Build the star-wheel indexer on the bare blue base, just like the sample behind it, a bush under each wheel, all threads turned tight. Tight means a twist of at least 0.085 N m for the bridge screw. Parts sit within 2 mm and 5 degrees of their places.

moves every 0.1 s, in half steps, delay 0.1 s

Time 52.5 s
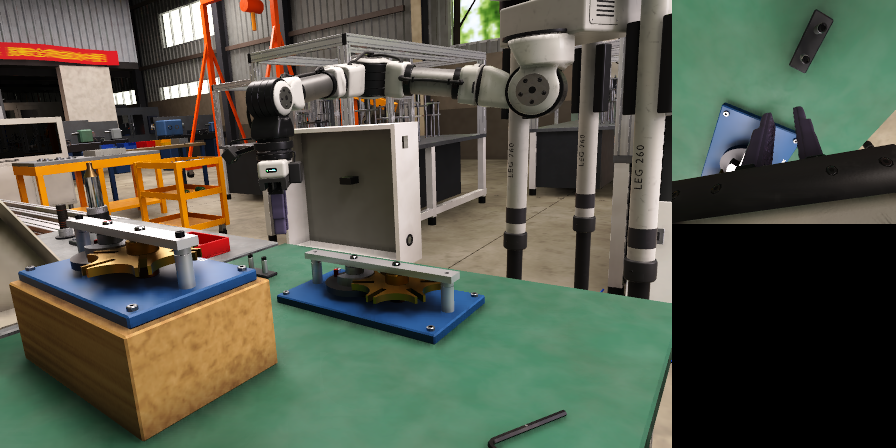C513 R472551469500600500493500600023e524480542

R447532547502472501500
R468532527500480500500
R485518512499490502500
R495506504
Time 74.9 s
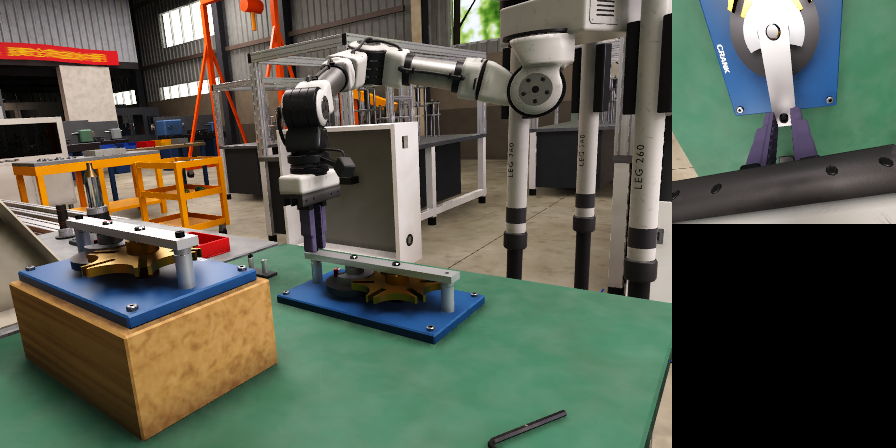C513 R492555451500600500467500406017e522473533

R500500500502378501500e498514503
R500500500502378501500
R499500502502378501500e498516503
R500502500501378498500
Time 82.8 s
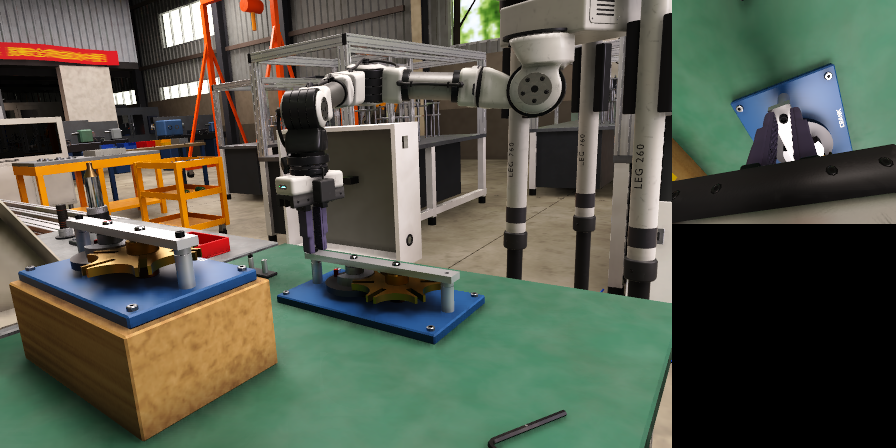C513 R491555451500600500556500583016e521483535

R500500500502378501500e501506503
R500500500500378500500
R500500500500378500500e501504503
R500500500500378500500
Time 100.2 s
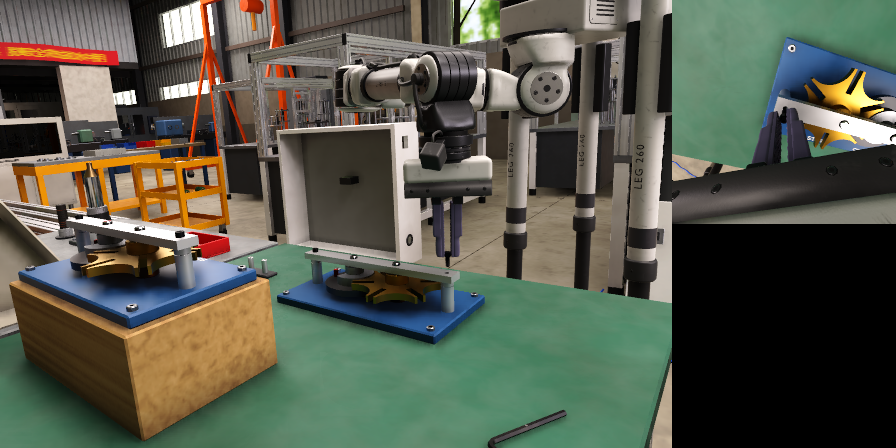C513 R539549412500600500401500515009e515487499

R499514502
R500514500
R500514500
R500514500
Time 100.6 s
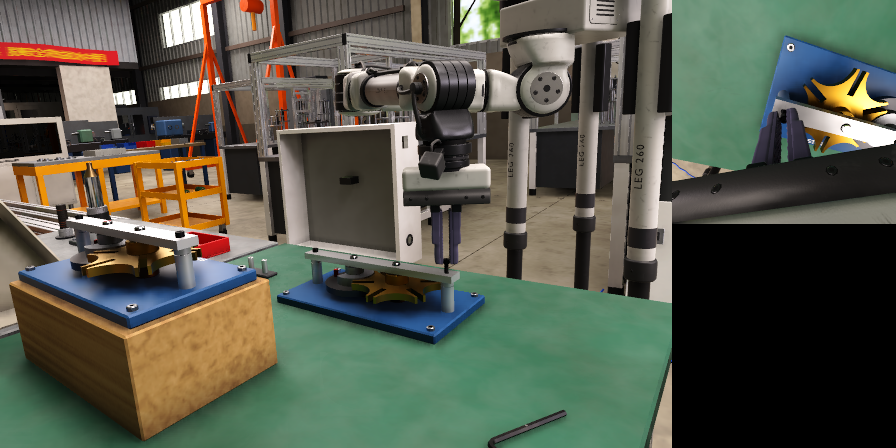C513 R539552412500600500401500515009e515489499

R500512500
R500508500
hold
hold
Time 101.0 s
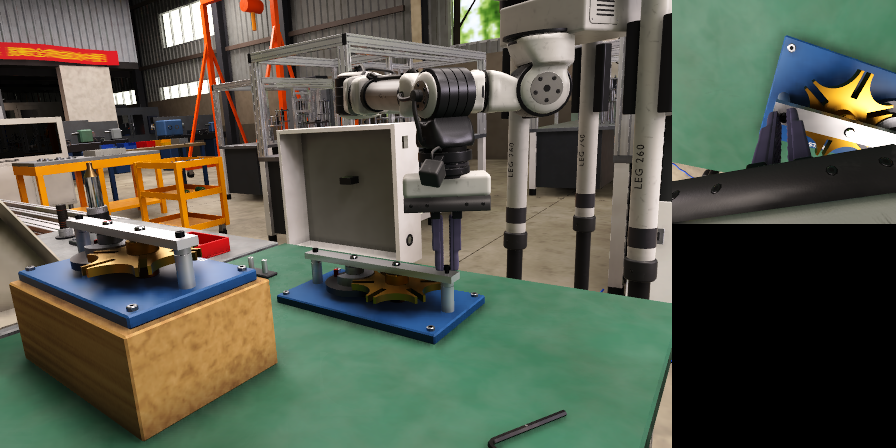C513 R539554412500600500401500515009e515490499

R500506500500548500500e500498500
R500506500500594500500e500494500
R500506500500616500500
R500504500500618500500e500496500
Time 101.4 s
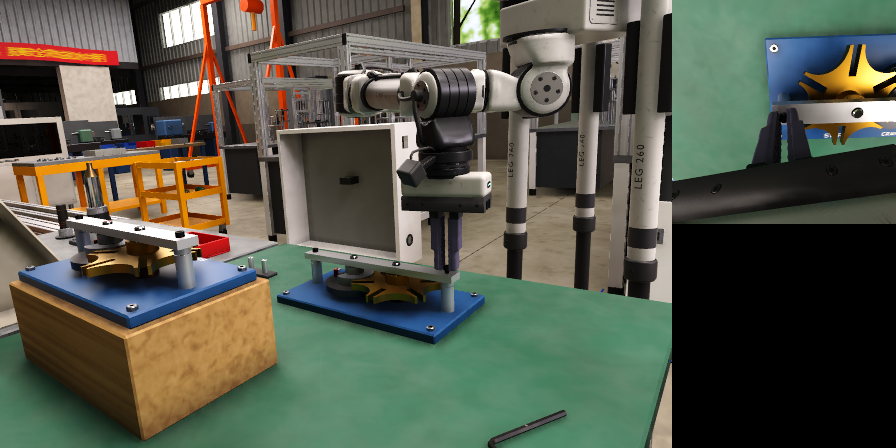C513 R539554412499600500423500564009e515489499

R500504500498618499500
R498504499498618499500e500500500
R498504499499618497500e500498500
R499504502501618498500
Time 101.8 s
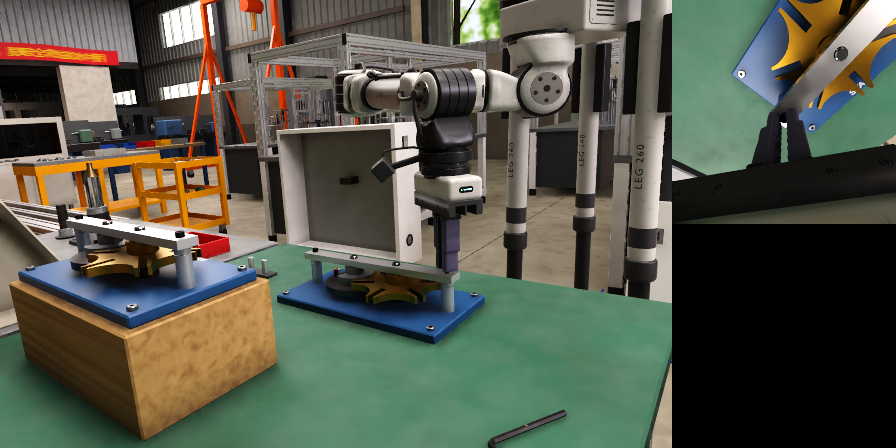C513 R539554412500600500497500600009e515488499

R499504502500618500500e501494498
R499504502500618500500
R499504502500618500500e500500500
R499504502501618498500e500496500
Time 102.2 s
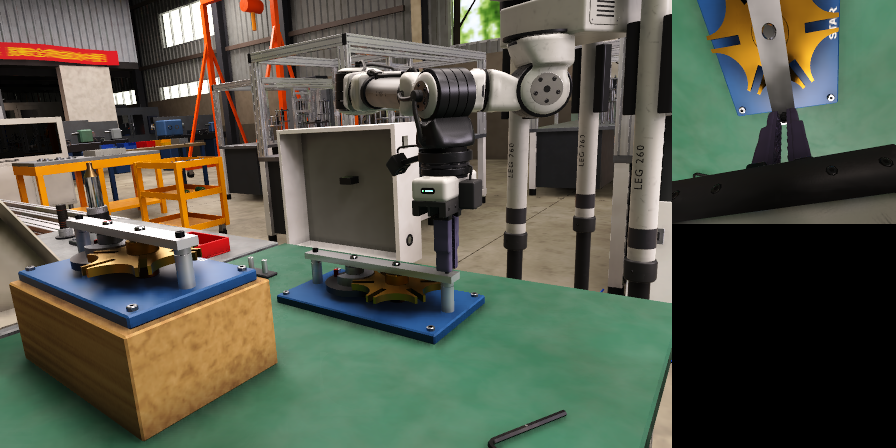C513 R539554412500600500573501569009e515488499

R499504502501618498500
R499504502500620500500e500498500
R499504502500620500500e500498500
R499504502500618500500e500496500
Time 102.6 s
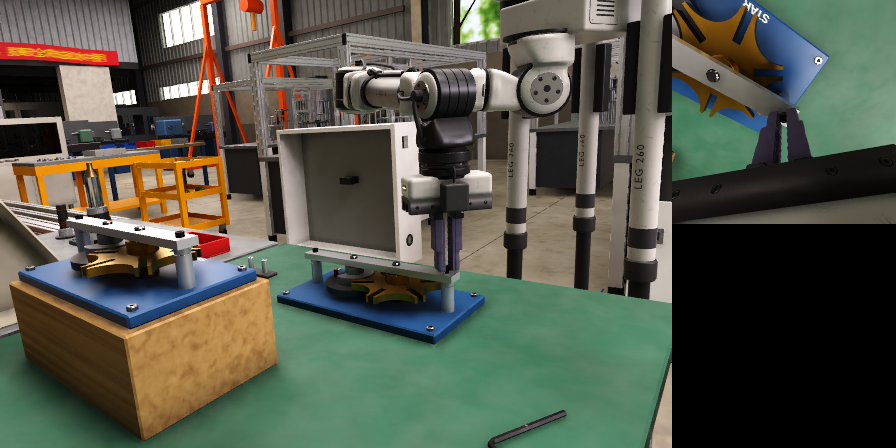C513 R539554412500600500599500490009e515487499

R499504502501618498500e500496500
R499504502499618497500
R499504502500618500500e501492498
R499504502500618500500
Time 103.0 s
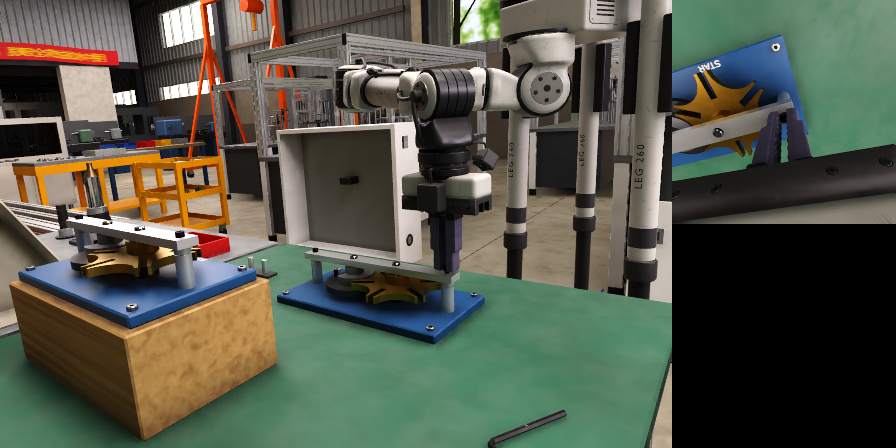C513 R539554412500600500558500419009e515486499

R500504500500618500500e501490498
R500504500498618499500
R500504500498618499500e501494498
R500504500500618500500
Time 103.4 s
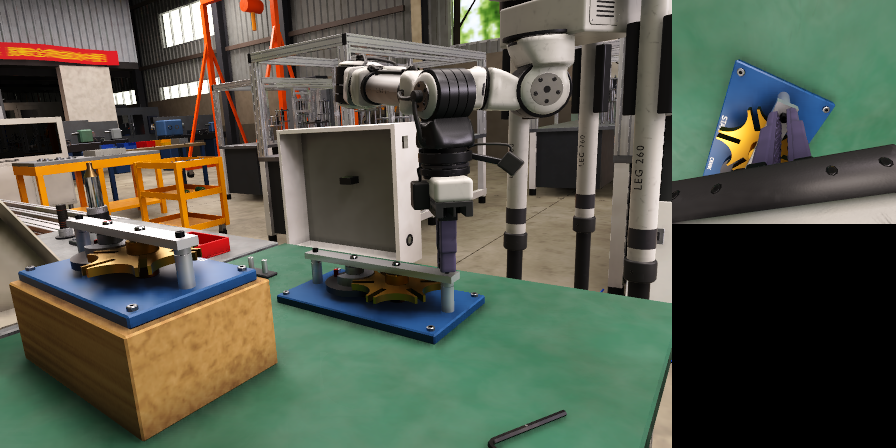C513 R539554412500600500478500403009e515485499

R500502500500618500500e500494500
R500502500498610499510e501494498
R500502500498572499508
hold
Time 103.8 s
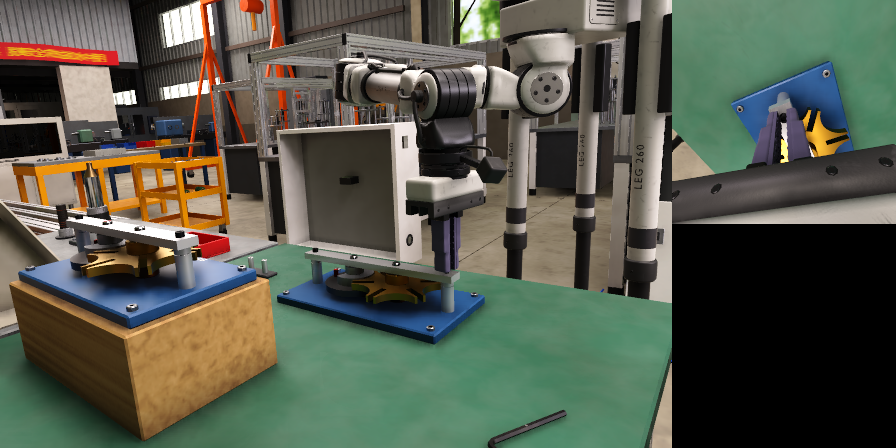C513 R539554412500600500419500442009e516483499

R500502500500504500500
hold
R500500500
hold
hold
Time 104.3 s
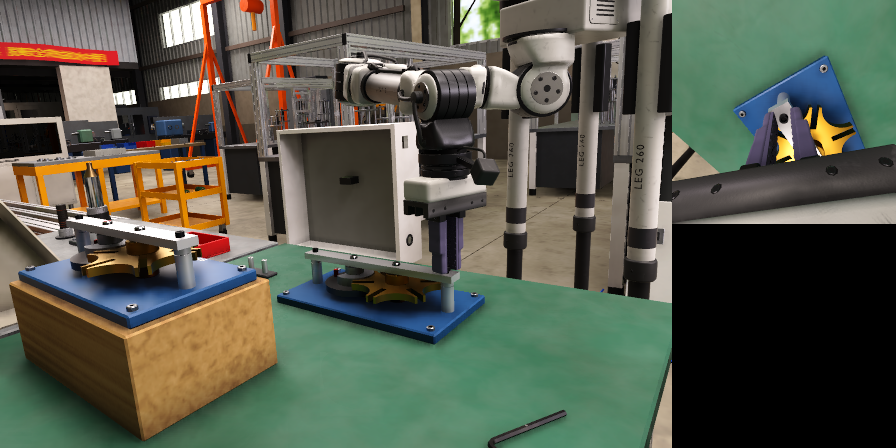C513 R539555412500600500418500443017e516484499

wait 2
R500498500500452500500
R500498500500402500500e500504500
R500498500502378501500
R500500500502376501500e500504496
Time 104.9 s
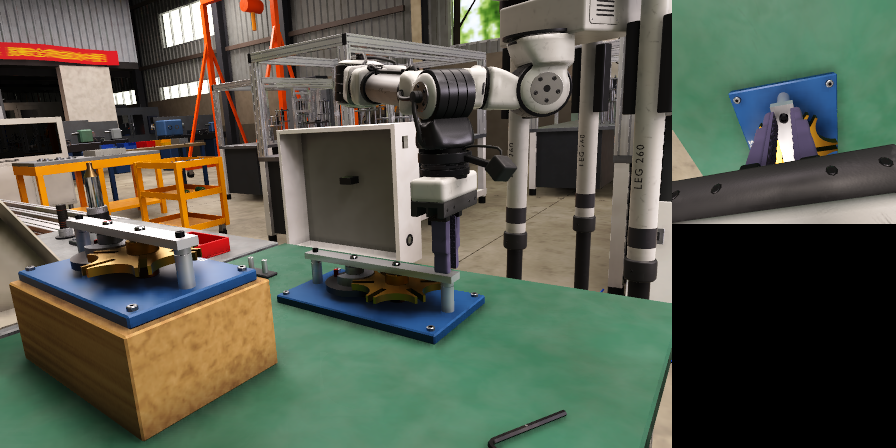C513 R539554412500600500460500408017e515484499

R500500500500376500500
R500500500500378500500e500504500
R500500500502378501500
R501500498502376501500e499506497
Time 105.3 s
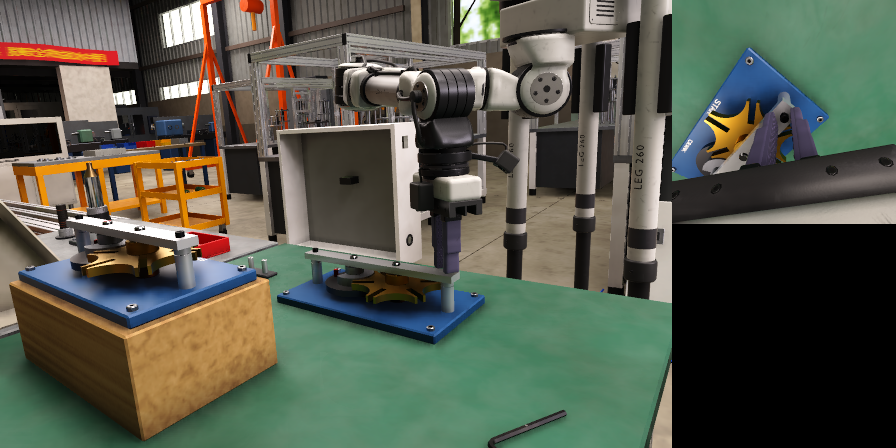C513 R539554412500600500547500412017e515486499

R501500498500376500500e500502500
R500500500500378500500
R499500502502378501500
R500500500502376501500e499502502
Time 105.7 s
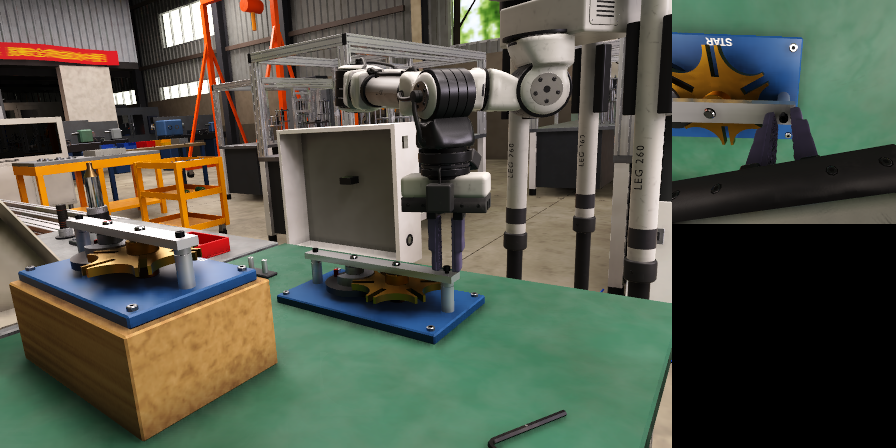C513 R539554412500600500598500481017e515487499

R500500500500376500500
R500500500500378500500e500502500
R500502500502378501500
R500500500502376501500e499504502
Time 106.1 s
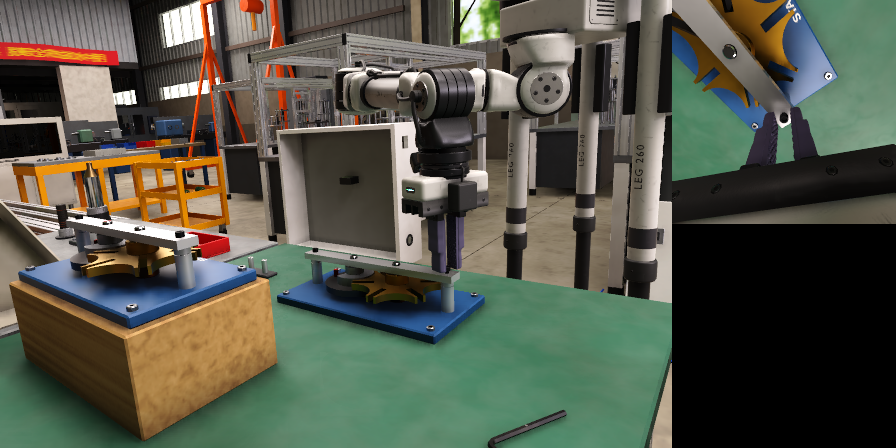C513 R539554412500600500576500565017e515488499

R500500500500376500500e500504500
R500500500500378500500
R500500500500378500500e500502500
R500500500500376500500
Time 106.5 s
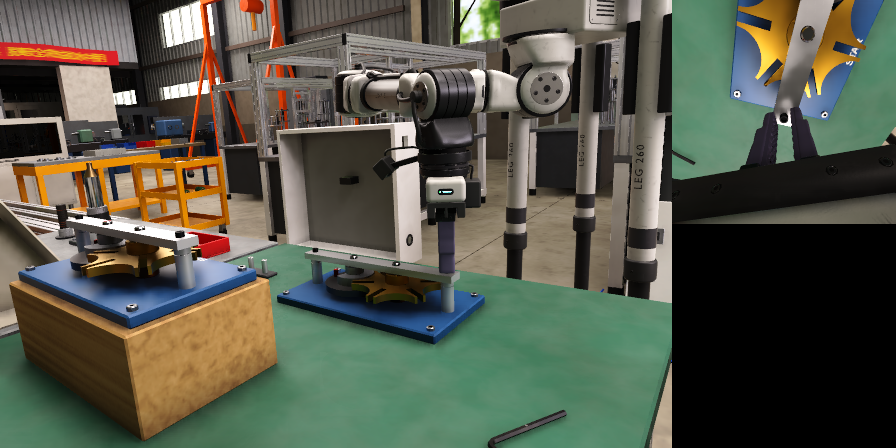C513 R539554412500600500497500600017e515489499

R500500500499376502500e501496498
R500500500499378502500
R500500500502378501500
R500500500502376501500e499506502
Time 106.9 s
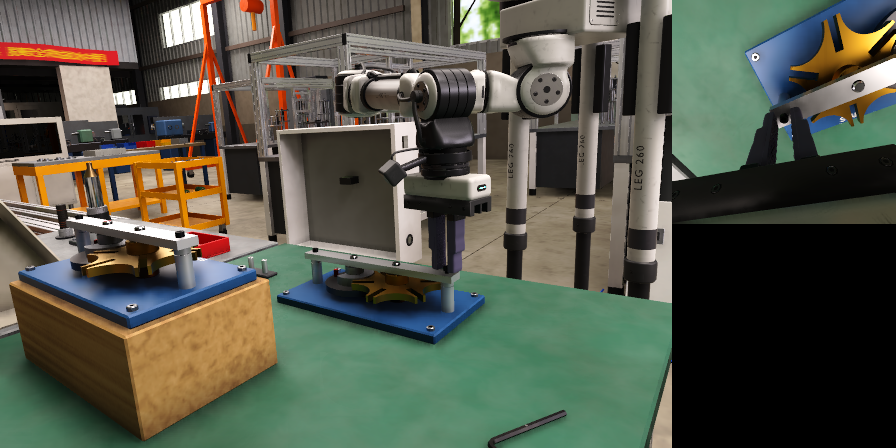C513 R539554412500600500420500560017e515490499

R500500500500376500500e500500500
R500500500500386500484
R500500500500428500500
R500500500500472500500
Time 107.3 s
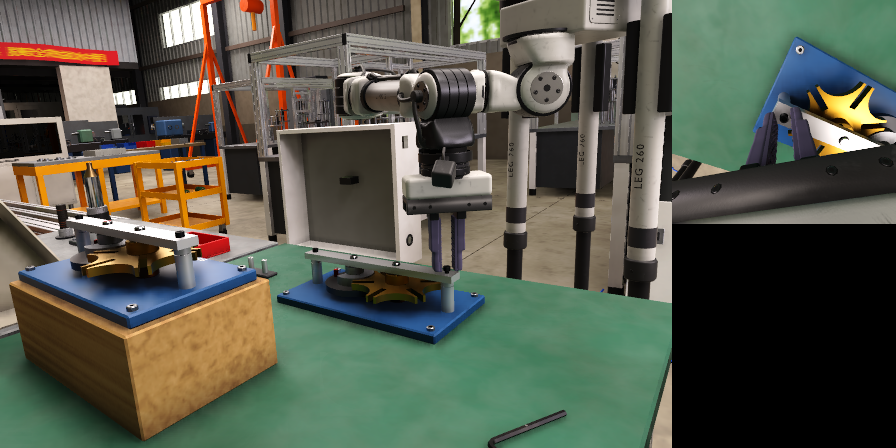C513 R539554412500600500401500489017e515490499

hold
hold
R500500500500500500500
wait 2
R500500500500550500500e500494500
R500500500500600500500e500492500
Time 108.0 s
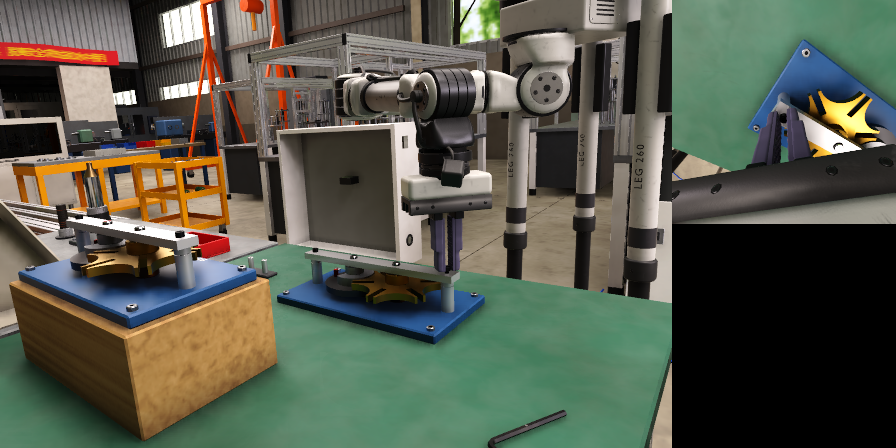C513 R539554412500600500400500490009e515490499

R500500500500620500500
R500500500500622500500e500496500
R500500500498624499500
R500500500498624499500e501496498
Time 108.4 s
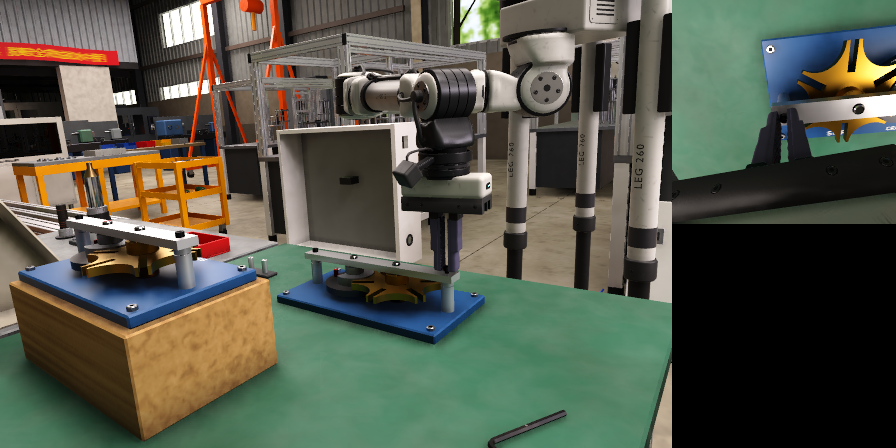C513 R539554412500600500428500570009e515490499

R500500500500622500500
R500500500500622500500e500494500
R500500500500622500500
R500500500500624500500e500492500
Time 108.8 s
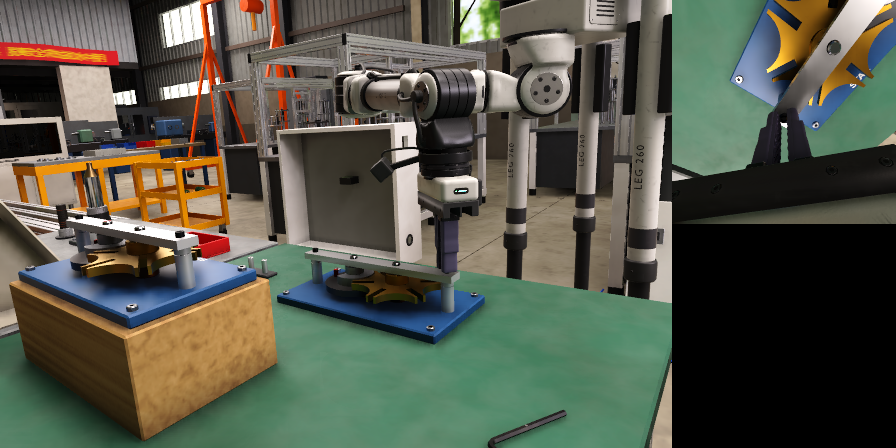C513 R539554412500600500509500600009e515489499

R500500500498624499500
R500500500498622499500e501494498
R500500500498622499500
R500500500500624500500e500494500
